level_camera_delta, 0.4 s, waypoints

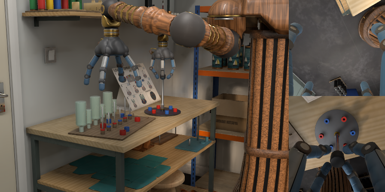R 114 308 2324, 1 100 0, 100 -1 -8, 44, tips 0 -32 179, 32 0 179, 0 32 179, -33 0 179. L -127 222 1492, 0 100 0, 27 0 96, 195, tips 0 110 179, 110 0 179, 0 -110 179, -110 0 179. Base. Camera 1357, 0 18 98, 100 0 0

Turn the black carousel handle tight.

R500500500500501500488t500506500i494500500m500493500r505500500 L500500500500500500500 B500500500
